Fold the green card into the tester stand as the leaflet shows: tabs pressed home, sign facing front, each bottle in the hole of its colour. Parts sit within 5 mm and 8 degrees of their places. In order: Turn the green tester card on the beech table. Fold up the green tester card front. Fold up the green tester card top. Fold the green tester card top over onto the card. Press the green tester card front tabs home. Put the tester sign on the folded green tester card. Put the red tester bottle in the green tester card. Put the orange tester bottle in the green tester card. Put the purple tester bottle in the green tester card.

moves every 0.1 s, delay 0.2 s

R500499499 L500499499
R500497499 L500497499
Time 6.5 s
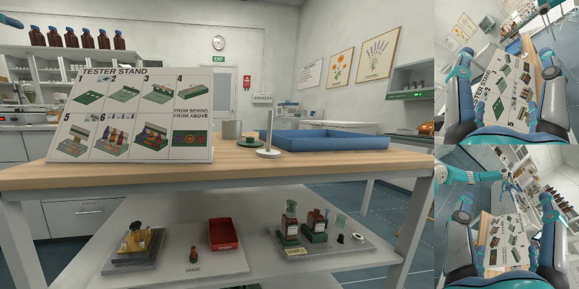C512 R500431282405517525525494597126t500427623i572500623m500572623r428500623e595477288 L402452318591518538540490409126t500573623i573500623m500427623r427500623e358499252 E507512

R500492498e503492498 L500492499e502497503
R500486498e504485496 L500486498e503492504
R500482498e505481496 L500481498e503486503
R500478499e504478496 L500477499e502482503
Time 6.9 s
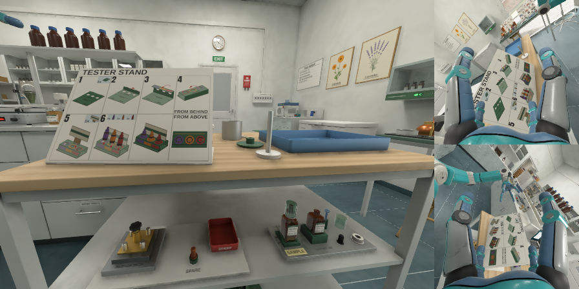C512 R500431281405517525525494597126t500427623i572500623m500572623r428500623e595476287 L402452318591518538540490409126t500573623i573500623m500427623r427500623e358500253 E507512

R500474499e502475496 L500474499e502479504
R500475499e502476497 L500475499e502479503
R500477499e502478497 L500477499e502481502
R500481499e502481497 L500481500e502483501
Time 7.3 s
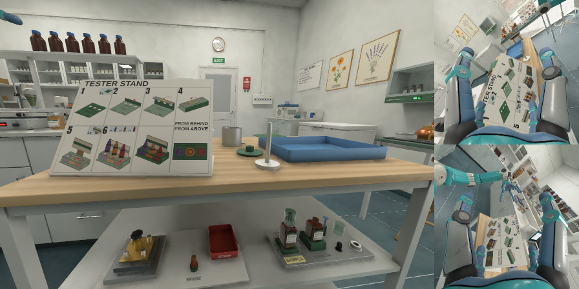C512 R500430281405517525525494597126t500427623i572500623m500572623r428500623e597474285 L402450318591518538540490409126t500573623i573500623m500427623r427500623e359500255 E507512

R500480499e502480497 L500480500e501482500
R500480499e502481497 L500480499e501482500
R500479500e502480497 L500478499e501481500
R500480500e502481497 L500479499e501481500
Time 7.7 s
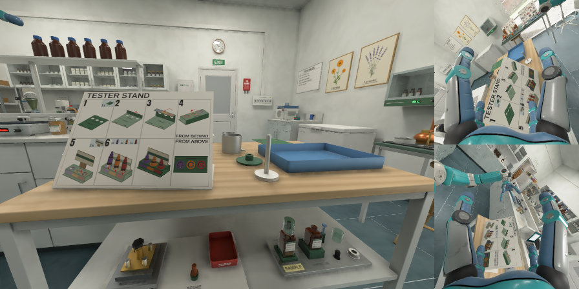C512 R500430281405517525525494597126t500427623i572500623m500572623r428500623e597475284 L402450318591518538540490409126t500573623i573500623m500427623r427500623e360501256 E507512

R500479499e502480498 L500479499e501482500
R500480499e501481498 L500481499e501483501
R500481499e501482498 L500481500e501484501
R500484499e502484498 L500484500e501485500
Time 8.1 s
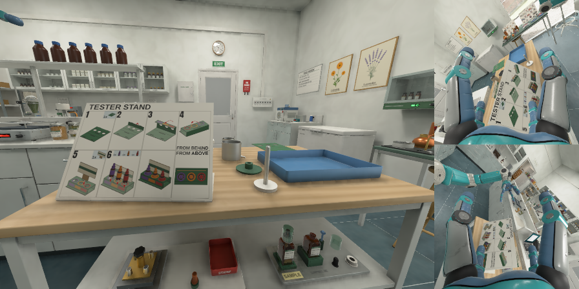C512 R500430282405517525525494597126t500427623i572500623m500572623r428500623e598475283 L402451318591518538540490409126t500573623i573500623m500427623r427500623e360501256 E507512

R500482499e502483498 L500482499e501484499
R500480499e501481498 L500480499e501482500
R500479499e501480498 L500479499e501481501
R500480500e502480498 L500480499e501482501
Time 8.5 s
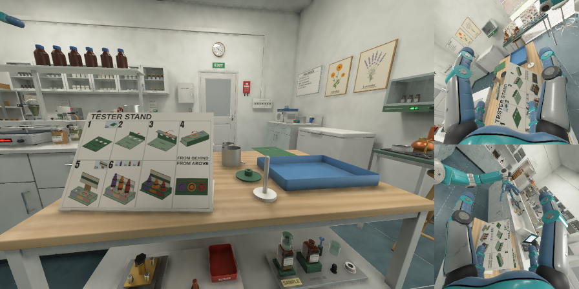C512 R500431282405517525525494597126t500427623i572500623m500572623r428500623e599476283 L402451318591518538540490409126t500573623i573500623m500427623r427500623e360502256 E507512

R500480500e502481498 L500480499e501482501
R500482499e502482498 L500481499e501483500
R500486499e503485498 L500485499e502486499
R500492499e504491498 L500492499
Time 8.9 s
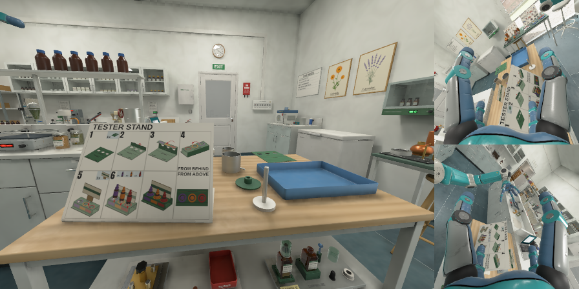C512 R500431282405517525525494597126t500427623i572500623m500572623r428500623e600474282 L402452318591518538540490409126t500573623i573500623m500427623r427500623e361502257 E507512

hold
hold
hold
R500497499
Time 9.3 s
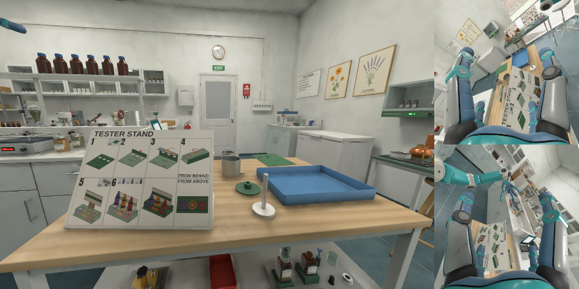C512 R500433282405517525525494597126t500427623i572500623m500572623r428500623e601476281 L402454319591518538540490409126t500573623i573500623m500427623r427500623e361503257 E507512

hold
E493502
E472508
E446515
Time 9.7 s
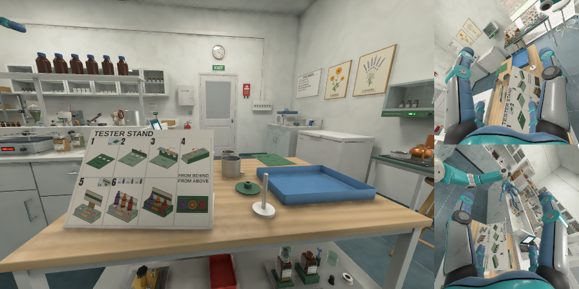C512 R500433282405517525524494597126t500427623i572500623m500572623r428500623e600475282 L402453318591518538540490409126t500573623i573500623m500427623r427500623e361503256 E507512

E428519
E432518
E454512
hold
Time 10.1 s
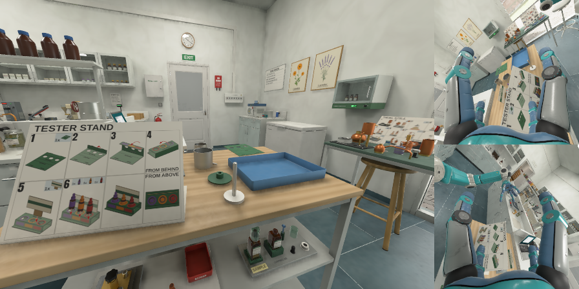C516 R486431280401517500499494600126t500427623i572500623m500572623r428500623e583474305 L382452290578518560562490422126t500573623i573500623m500427623r427500623e358502220 E492516

hold
hold
hold
hold
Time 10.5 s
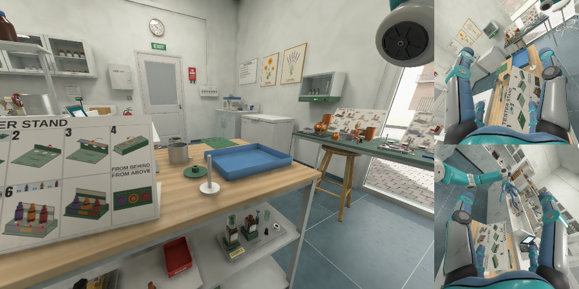C517 R482431279402517492491494599126t500427623i572500623m500572623r428500623e577473312 L377451281573518566568490427126t500573623i573500623m500427623r427500623e359501209 E488517

hold
E497501
E479505
E449511
E416517
E394522
E388523
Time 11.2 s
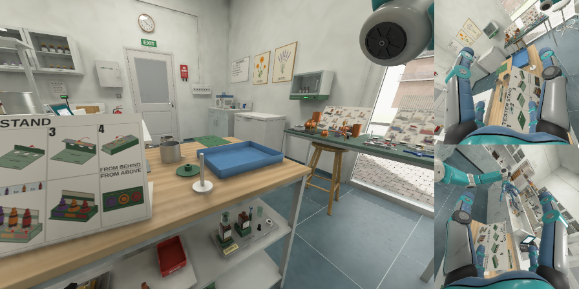C519 R476430276403517480479494598126t500427623i572500623m500572623r428500623e566472320 L372451265565518574576490436126t500573623i573500623m500427623r427500623e362500192 E481519

E402520
E433513
hold
hold
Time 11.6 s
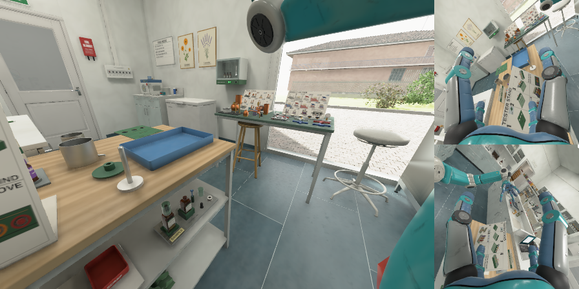C524 R456428261422517440439494579126t500427623i572500623m500572623r428500623e518470340 L368449205526518595596490476126t500573623i573500623m500427623r427500623e391498135 E455524

hold
hold
hold
hold
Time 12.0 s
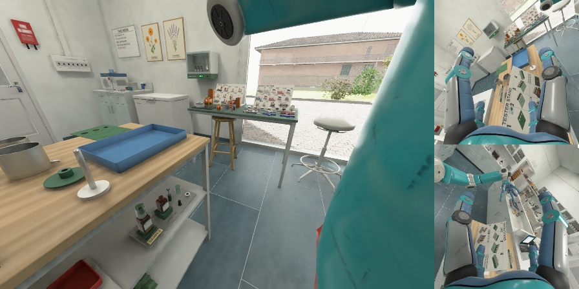C525 R454427257427517434432494573126t500427623i572500623m500572623r428500623e509470341 L370448195518518597598490484126t500573623i573500623m500427623r427500623e399498127 E450525

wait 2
R500497500500500502500
R498494502500501505500
R497490504500502508500
R496487507500503511500e505504503
R495484509501503515500e506503503
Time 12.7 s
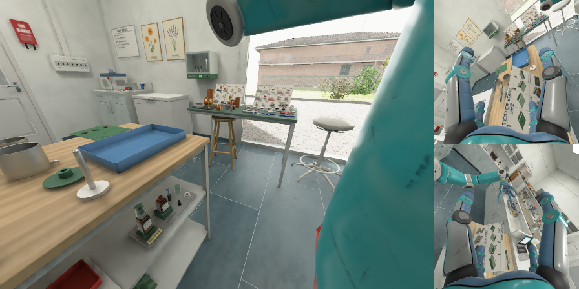C525 R453425258425512435434490574126t500427623i572500623m500572623r428500623e509471341 L370448195518518597598490484126t500573623i573500623m500427623r427500623e399498127 E450525

R495481511501504518500e506505503
R496478512502505520500e506507504
R498476513503506523500e506506503
R501474515505507526500e509509506
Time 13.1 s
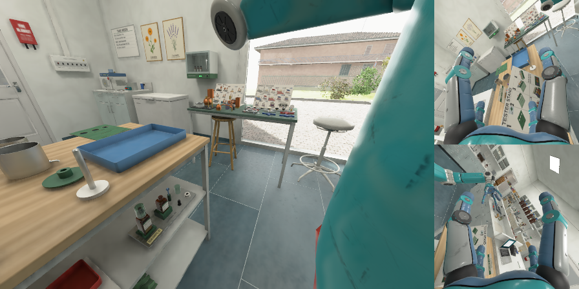C525 R450417263421493440443473578126t500427623i572500623m500572623r428500623e512473342 L370448195518518597598490484126t500573623i573500623m500427623r427500623e399498127 E450525

R505474516507508529500e510508505
R509473516509509531500e510509505
R514475515511510533500e512511506
R518476512513510535500e511511505
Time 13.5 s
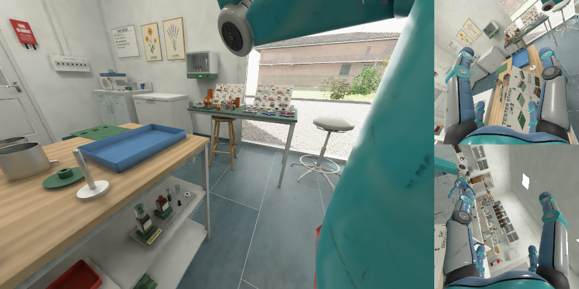C525 R451407269422469446466449579126t500427623i572500623m500572623r428500623e515475344 L370448195518518597598490484126t500573623i573500623m500427623r427500623e399498127 E450525

R523480509516511536500e511511504
R527486505519513537500e512511504
R530492500521514538500e513510504
R531500496524514538500
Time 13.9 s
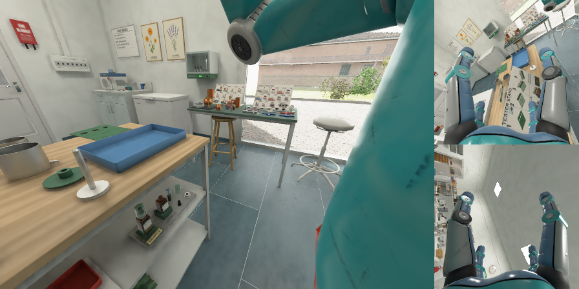C525 R462397275440440447519425564126t500427623i572500623m500572623r428500623e521480347 L370448195518518597598490484126t500573623i573500623m500427623r427500623e399498127 E450525

R531509491527515538500
R529519486530515538500
R525529483533515537500e517509504
R520539482535515535500e517509503
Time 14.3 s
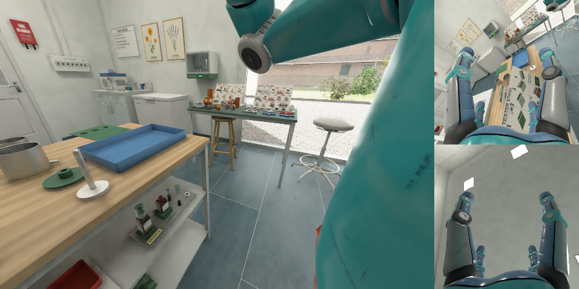C525 R474400272461435435566431530126t500427623i572500623m500572623r428500623e526483348 L370448195518518597598490484126t500573623i573500623m500427623r427500623e399498127 E450525

R514548482537514533500e515510502
R507556485540513531500e515508502
R501563491541513528500e518506502
R496568498543512526500e518506502
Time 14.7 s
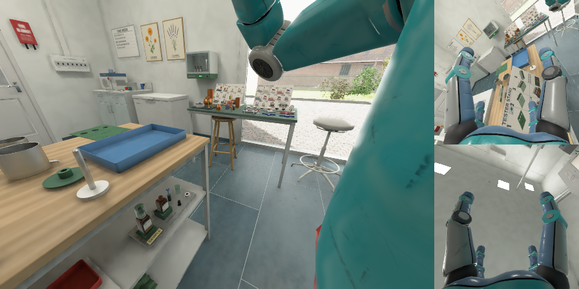C525 R481419264473459413595471485126t500427623i572500623m500572623r428500623e533487350 L370448195518518597598490484126t500573623i573500623m500427623r427500623e399498127 E450525

R492571506544511523500e517506501
R488572515544510519500e517505501
R486570525544509515500e517504501
R487567534544508512500e517503501
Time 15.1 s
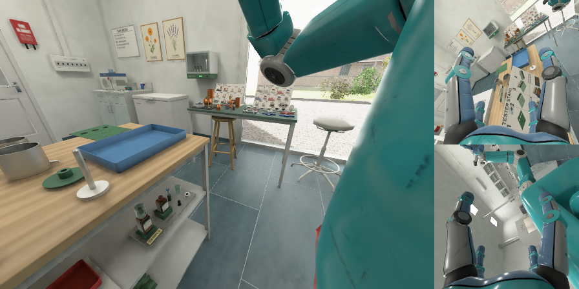C525 R477455266462513409589531467126t500427623i572500623m500572623r428500623e543492351 L370448195518518597598490484126t500573623i573500623m500427623r427500623e399498127 E450525

R490562541543507509500e515502500
R493556546542507505500e514502500
R496548550539507502500e512501499
R499541553537507499500e512501500
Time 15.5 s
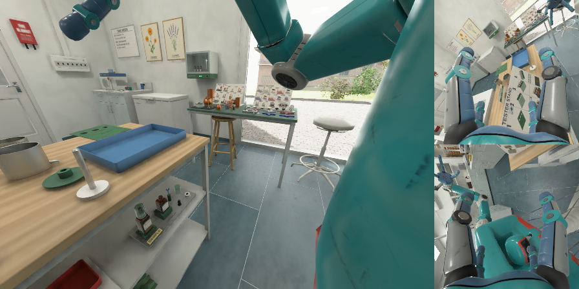C525 R472483284448558437580559488126t500427623i572500623m500572623r428500623e550493351 L370448195518518597598490484126t500573623i573500623m500427623r427500623e399498127 E450525

R504535553535507497500e512501500
R507528552532507496500e511501499
R510521549528506495500e511501499
R513516544525506494500e510500499
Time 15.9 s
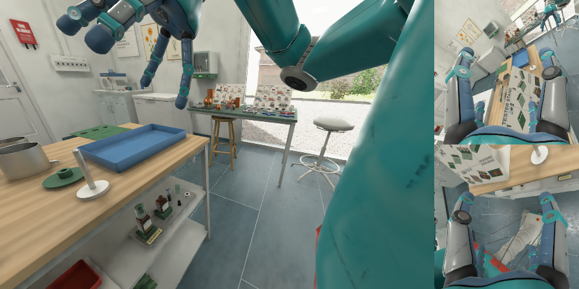C525 R473500308446581479582557510126t500427623i572500623m500572623r428500623e555495351 L370448195518518597598490484126t500573623i573500623m500427623r427500623e399498127 E450525

R514511540523506493500e508500500
R514507535520506494500e507500499
R513505529516505494500e506501499
R512503524513504495500e505501499
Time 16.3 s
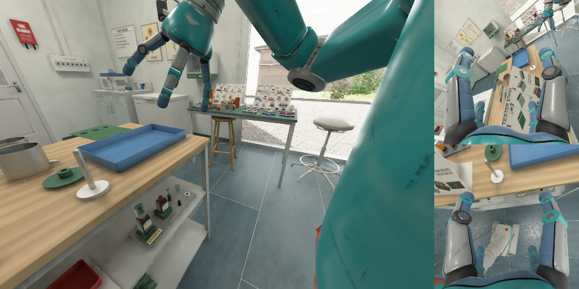C525 R478506327453587513587544520126t500427623i572500623m500572623r428500623e559495350 L370448195518518597598490484126t500573623i573500623m500427623r427500623e399498127 E450525

R511501519511504495500e504500500
R509500513508503496500e502500500
R505499508505502498500e502500500
R503499504e500500499
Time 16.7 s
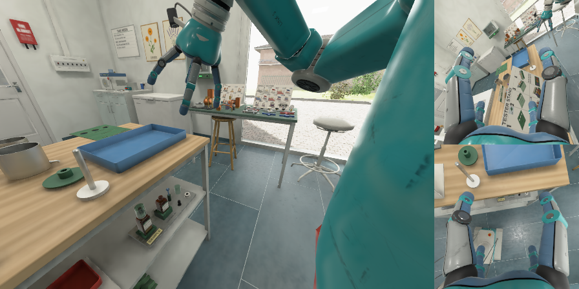C525 R483507336460587529591534522126t500427623i572500623m500572623r428500623e561495350 L370448195518518597598490484126t500573623i573500623m500427623r427500623e399498127 E450525

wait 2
R500499499500500500500
hold
L503508506496497499500
L508528520487491496500
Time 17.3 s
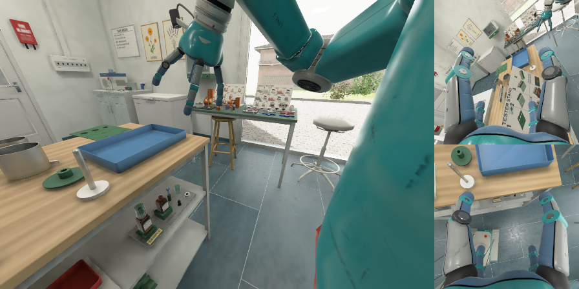C525 R483508338461587531592533522126t500427623i572500623m500572623r428500623e561495350 L370448195518518597598490484126t500573623i573500623m500427623r427500623e399498127 E450525

L513543530481486493500
L515549532479483492500
R501499500 L515550530478482492500
L514549528478480492500
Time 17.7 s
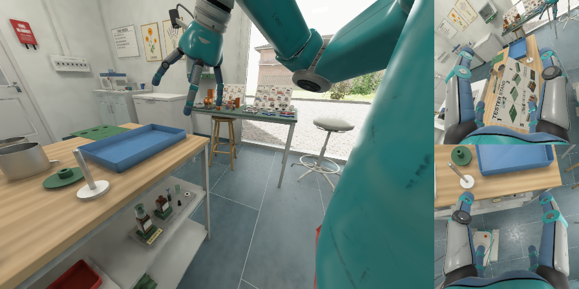C525 R483508338461587531592533522126t500427623i572500623m500572623r428500623e561495350 L373462204506537593598481502126t500573623i573500623m500427623r427500623e403498121 E450525

L512546526479479493500
L508542524480478494500e491466502
L508539520480477495500e484467516
L511536517481475496500e479478527
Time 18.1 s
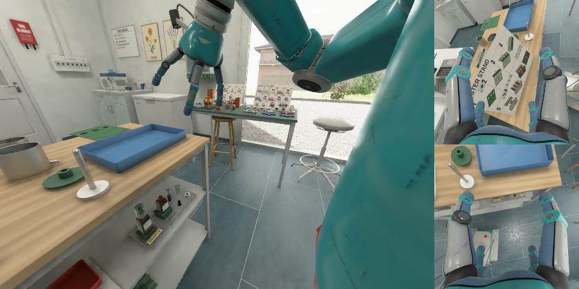C525 R483508338461587531592533522126t500427623i572500623m500572623r428500623e561495350 L377485216485565575589476538126t500573623i573500623m500427623r427500623e402486118 E450525

L518535512482474497500e476494537
L528534506483474499500
L527527501487479500500
L515512500494489500500
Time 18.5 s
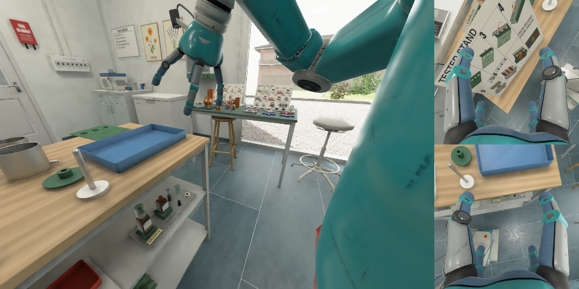C525 R484507338461587531592533522126t500427623i572500623m500572623r428500623e561495350 L383501222467583545567487573126t500573623i573500623m500427623r427500623e393481133 E450525

hold
L501499498
hold
L501499500499500500500
